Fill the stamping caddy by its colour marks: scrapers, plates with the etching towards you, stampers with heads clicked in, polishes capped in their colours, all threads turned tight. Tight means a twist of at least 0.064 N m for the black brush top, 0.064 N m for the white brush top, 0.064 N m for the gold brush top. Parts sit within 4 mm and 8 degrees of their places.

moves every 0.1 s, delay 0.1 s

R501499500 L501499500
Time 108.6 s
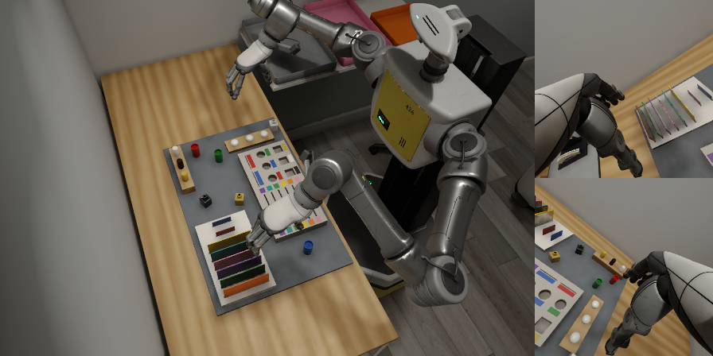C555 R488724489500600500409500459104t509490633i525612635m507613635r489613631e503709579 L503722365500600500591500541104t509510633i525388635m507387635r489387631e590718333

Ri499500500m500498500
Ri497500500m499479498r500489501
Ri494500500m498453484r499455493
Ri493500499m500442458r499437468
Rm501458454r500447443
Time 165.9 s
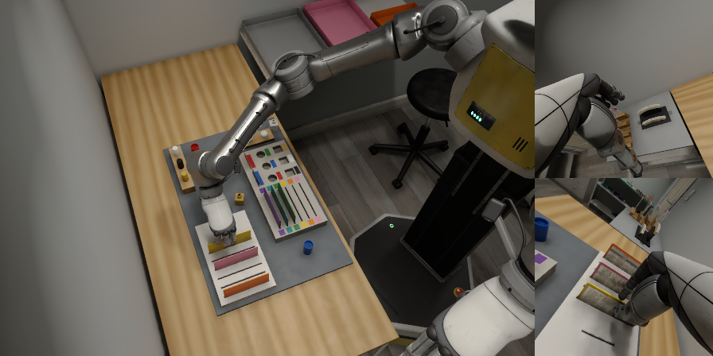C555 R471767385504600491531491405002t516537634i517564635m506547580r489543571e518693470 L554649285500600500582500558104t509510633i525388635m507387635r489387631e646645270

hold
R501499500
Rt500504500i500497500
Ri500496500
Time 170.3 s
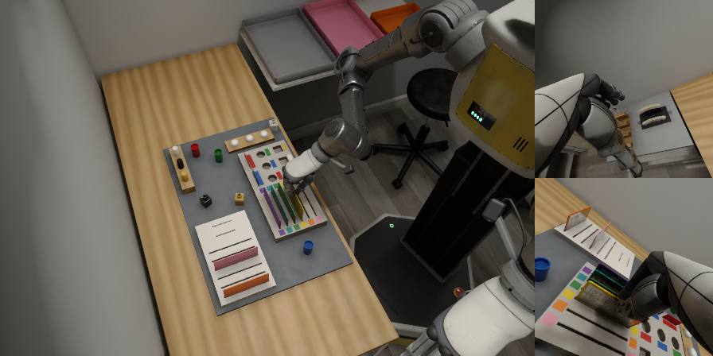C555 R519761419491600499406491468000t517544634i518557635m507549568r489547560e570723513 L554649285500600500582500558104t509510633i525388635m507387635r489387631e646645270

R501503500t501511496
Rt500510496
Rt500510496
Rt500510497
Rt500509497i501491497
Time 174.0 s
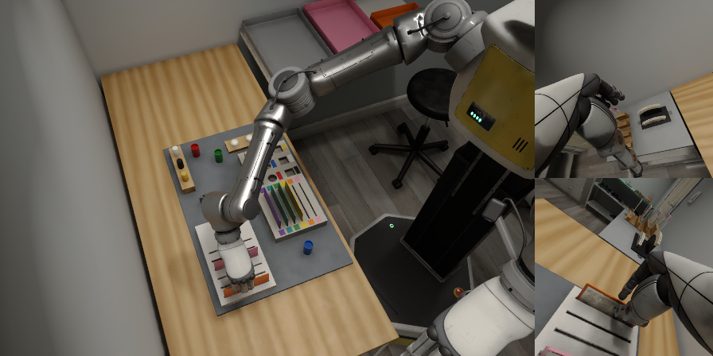C555 R484767352504600491531490405002t516537634i517564635m507547580r489544571e516688448 L554649285500600500582500558104t509510633i525388635m507387635r489387631e646645270

hold
R501500502t500502500i500498500
R501501502500500501500t500504500i500496500
hold
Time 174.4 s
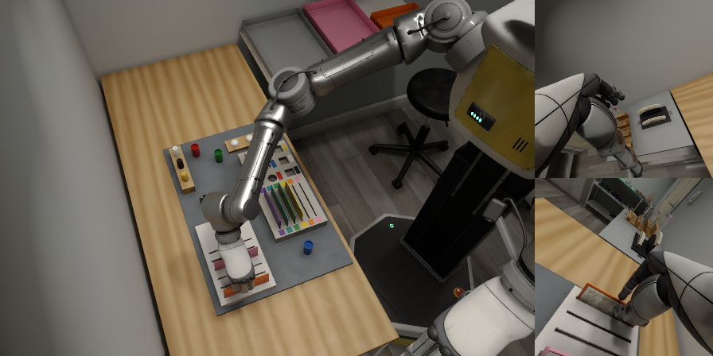C555 R484767352503600491531491405001t517538634i517563635m507547580r489544571e516688448 L554649285500600500582500558104t509510633i525388635m507387635r489387631e646645270

Rt500503500i500496500
Rt500503500i500496500
R501498501t500503500i500496500
R501494501t501503500i501496500
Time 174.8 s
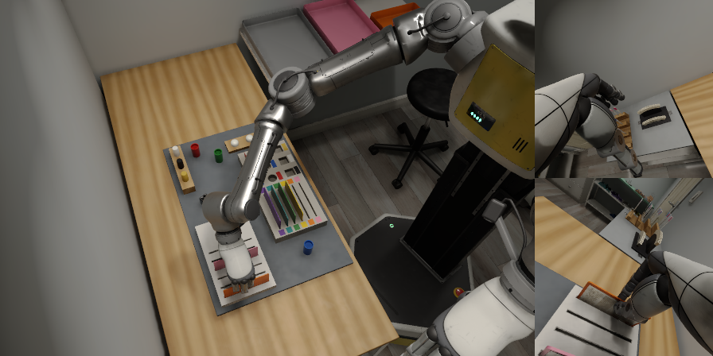C555 R484767352503600491531491405000t517542634i517559636m507547580r489544571e516688449 L554649285500600500582500558104t509510633i525388635m507387635r489387631e646645270

R501489501t500503499i501497499
R501479501t500507498i501492497m500500498r500500498
R502470503t501511496i502489495m500500496r500500497
R505464509500502500500t501510496r500500497e490480517
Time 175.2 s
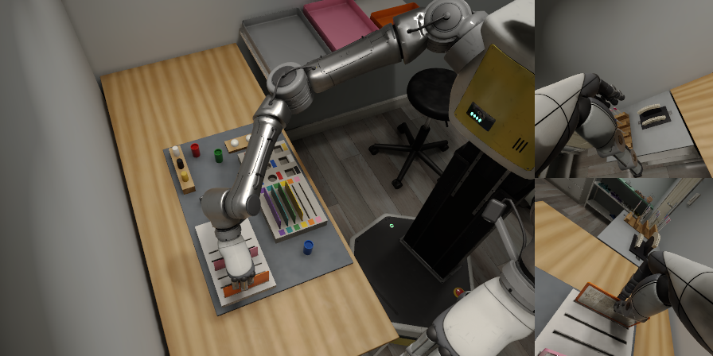C555 R484762352502600491531491405000t517542634i518557635m507547579r489544570e515686450 L554649285500600500582500558104t509510633i525388635m507387635r489387631e646645270

R509464515500505500500t501512496i502489496m500500497r500500497e490477528
R515470526500509500500t501511496m500500497r500500497
R521481538500513499500t501511496m500500497r500500497
R527491549500520499500t501511497m500500497r500500497
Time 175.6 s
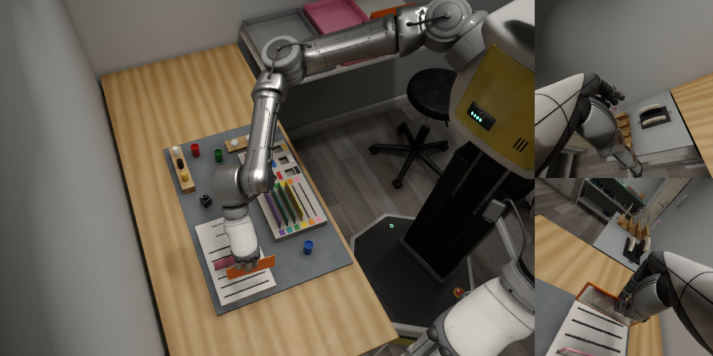C555 R488748360501600492521492403000t517543634i518557635m507547574r489544566e511677464 L554649285500600500582500558104t509510633i525388635m507387635r489387631e646645270

R532497555500525499500t501511497m500500497r500501497e516507570
R537500558499529499500e530528571
R537501558499534499500t501511496m500500497r500501497
R535501558500539500500
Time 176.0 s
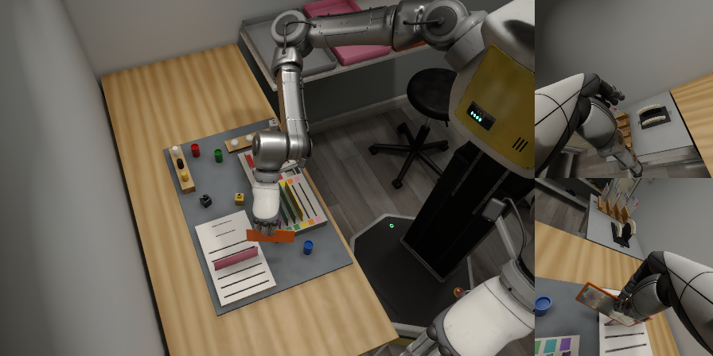C555 R502747383499600491483491402000t517543634i518557636m507547571r489545563e518679494 L554649285500600500582500558104t509510633i525388635m507387635r489387631e646645270

R534501558500542500500
R532501556500545500500t501510496m500501498r500502499
R530500553501546500500
R526500546501541501500
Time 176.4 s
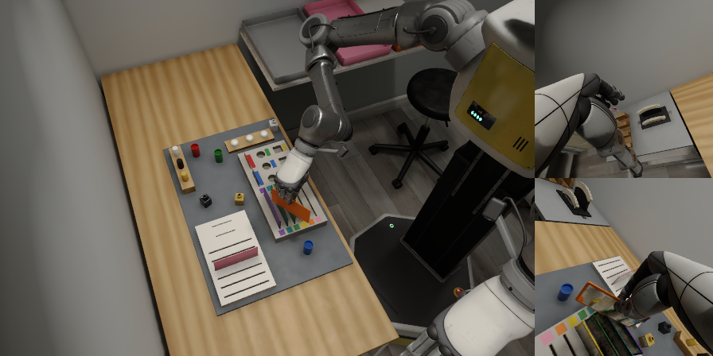C555 R516747406494600492429491430000t517543634i518557635m507548568r489546560e540696516 L554649285500600500582500558104t509510633i525388635m507387635r489387631e646645270

R521501537501534501500e533531502
R514503525502524500500
R508506515502514500500
R503514507502507500500
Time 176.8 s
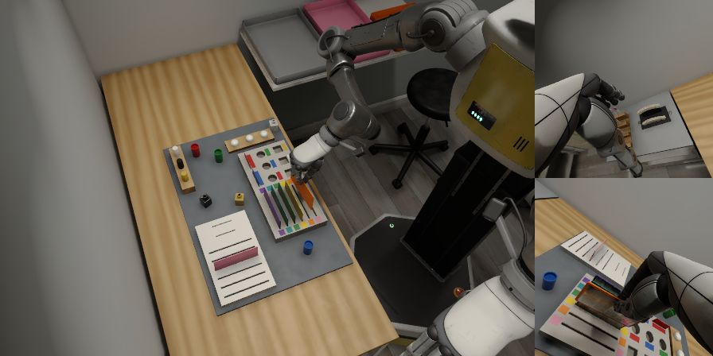C555 R524747420491599495406490466000t517543634i518557635m507548568r489547560e555709519 L554649285500600500582500558104t509510633i525388635m507387635r489387631e646645270

R501520503
R501519501
R502514501
R502507500
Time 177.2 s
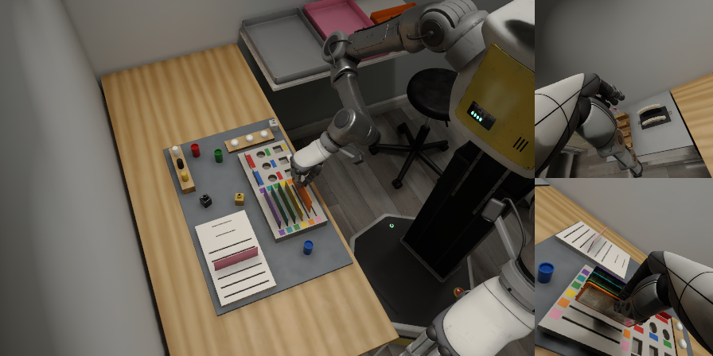C555 R524754421491600497405491469000t517543634i518557635m507548568r489547560e560713519 L554649285500600500582500558104t509510633i525388635m507387635r489387631e646645270

hold
hold
R500499501
R500500501
R501502500501501500500
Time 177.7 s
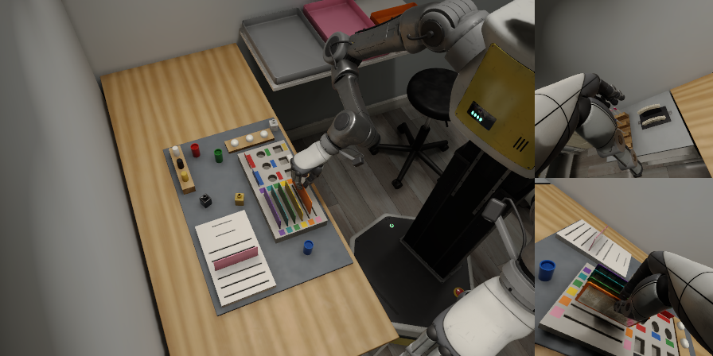C555 R524755421491600497405491469000t517543634i518557635m507548568r489547560e560713519 L554649285500600500582500558104t509510633i525388635m507387635r489387631e646645270

R502505500502501501500
R501507500
R501509500
R501508500
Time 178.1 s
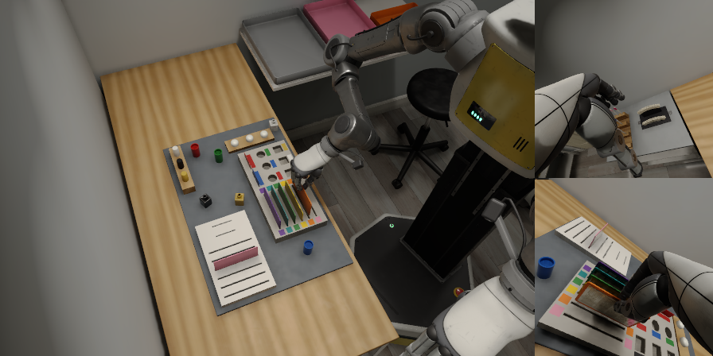C555 R524757421490600499405491470000t517543634i518557635m507548568r489547560e561715518 L554649285500600500582500558104t509510633i525388635m507387635r489387631e646645270

R501506501
R501504501e498499499
R501504500
R501504500
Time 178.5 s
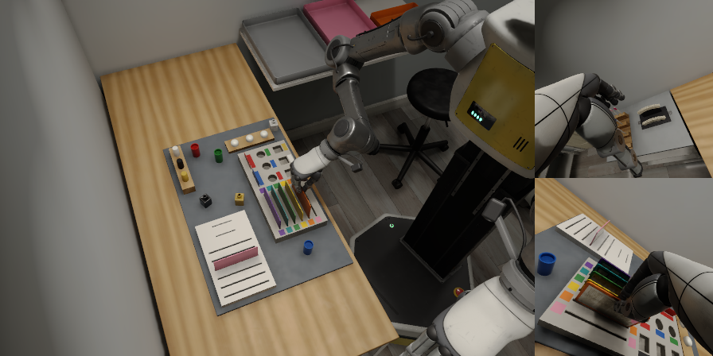C555 R524761421490600499405491470000t517543634i518557635m507548568r489547560e562715518 L554649285500600500582500558104t509510633i525388635m507387635r489387631e646645270

R501504500
R501502501
hold
hold
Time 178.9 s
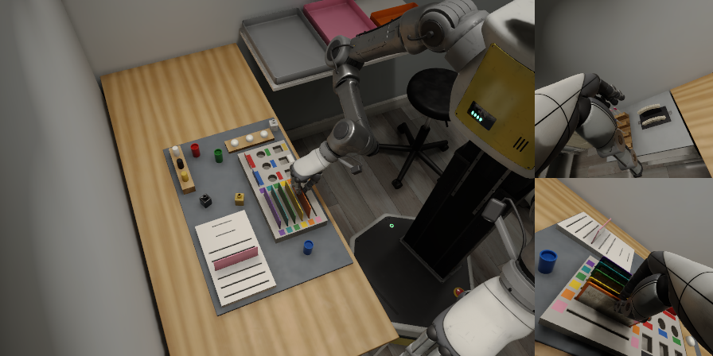C555 R524762421491600499405491470000t517543634i518557635m507548568r489547560e562715518 L554649285500600500582500558104t509510633i525388635m507387635r489387631e646645270

hold
R501505500t501506498i501495498
R501510500t500501500i500499500
R501510500t500499500i500501500
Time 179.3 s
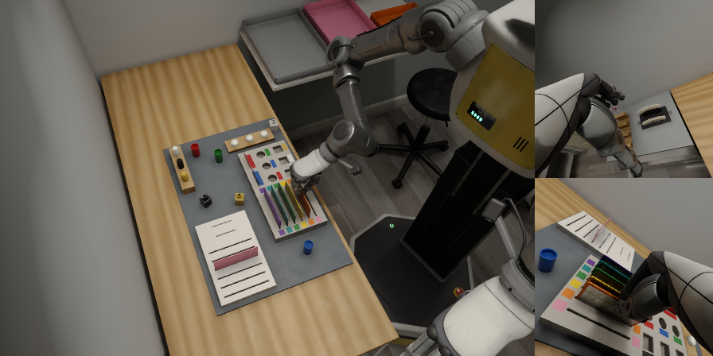C555 R524764421491600499405491470000t517543634i518557635m507548568r489547560e562716518 L554649285500600500582500558104t509510633i525388635m507387635r489387631e646645270

R501507501
R501504501t500499500i500501500
Rt500499500i500501500
R501496500t499496500i499505500
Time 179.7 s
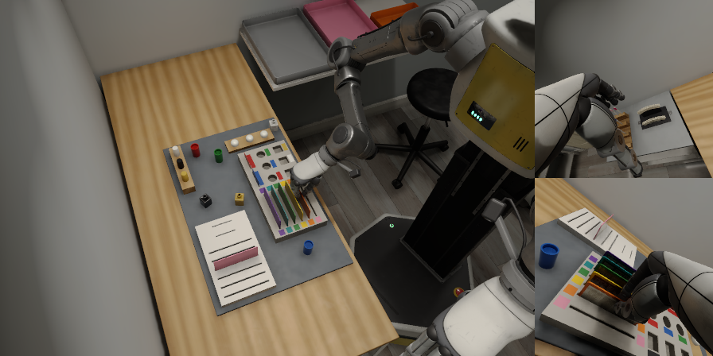C555 R524767421490600499405490470000t517541634i518559636m507548567r489547560e564717517 L554649285500600500582500558104t509510633i525388635m507387635r489387631e646645270

R501492500i499504500
R501484501i499504500m500499503r500498503
R500479500m500499504r500497507e489494498
R495478495i500502500m500499508r500497507
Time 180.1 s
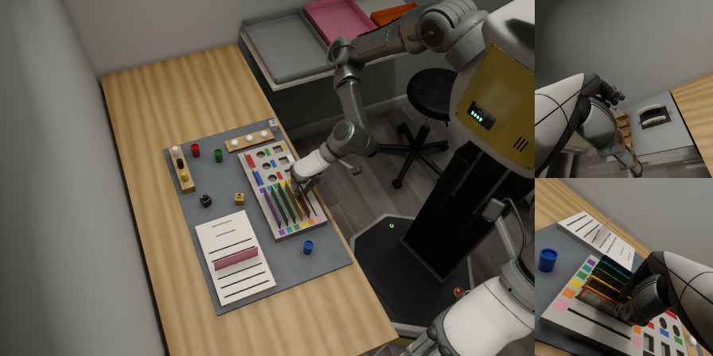C555 R524762421490600499405491470002t516537634i517563636m507548569r489546562e563716518 L554649285500600500582500558104t509510633i525388635m507387635r489387631e646645270

R490482490m499500506r500499506
R489491488r500500504
R490499489m500500502r500500503
R494502493m500500502
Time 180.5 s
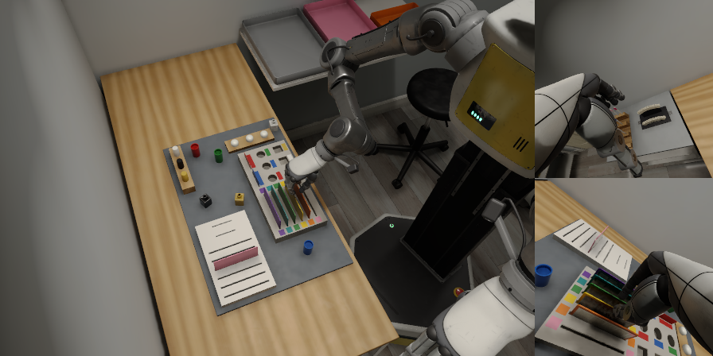C555 R520757417491600499405491470002t516537634i517565636m507547576r489544569e558715514 L554649285500600500582500558104t509510633i525388635m507387635r489387631e646645270

Rm500500502r500500501
Rm500500502
Rm500500502
Rm500500502
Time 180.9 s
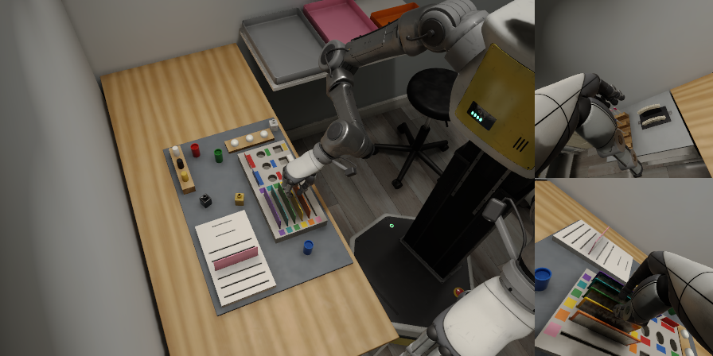C555 R519757415490600499405491470002t516537634i517565636m507547578r489544571e557716512 L554649285500600500582500558104t509510633i525388635m507387635r489387631e646645270

hold
Rm500500501
R501500500
hold
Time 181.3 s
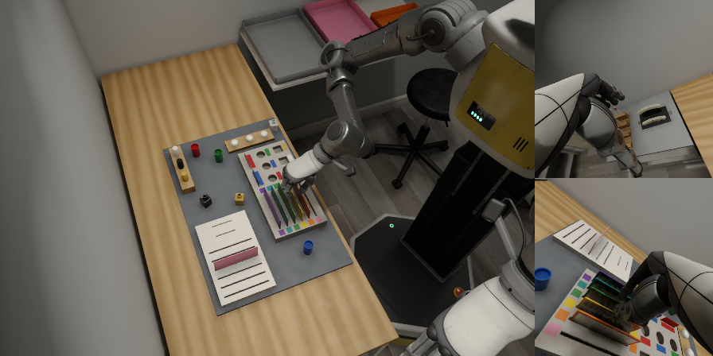C555 R519758415490600499405491470002t516537634i517565636m507547580r489544571e557716512 L554649285500600500582500558104t509510633i525388635m507387635r489387631e646645270

hold
hold
hold
Re510510496
